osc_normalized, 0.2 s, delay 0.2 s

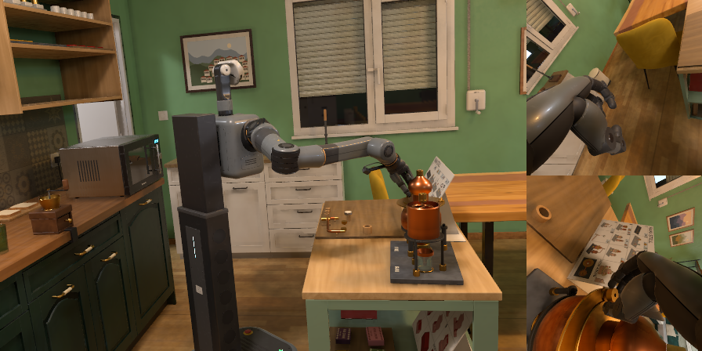R 375 -646 1005, 22 -42 -88, 88 47 0, 25, tips 17 26 123, 25 68 124, 6 68 125, -13 41 61. L 521 351 1057, 0 0 -100, -100 9 0, 17, tips 17 -23 108, 26 -69 109, 6 -44 75, -13 -40 67. Base. Camera -1165 -1654 1464, 63 75 -20, 75 -65 -8

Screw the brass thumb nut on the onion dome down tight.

[0.002, -0.002, -0.002, 0.000, 0.000, 0.000, 0.52, -0.001, 0.017, 0.000, 0.000, -0.014, 0.000, 0.000, -0.020, -0.006, 0.001, 0.000, 0.015, 0.000, 0.000, 0.000, 0.000, 0.000, 0.000, 0.65, 0.000, 0.000, 0.000, 0.000, 0.000, 0.000, 0.000, 0.000, 0.000, 0.000, 0.000, 0.000, 0.000, 0.000, 0.000]
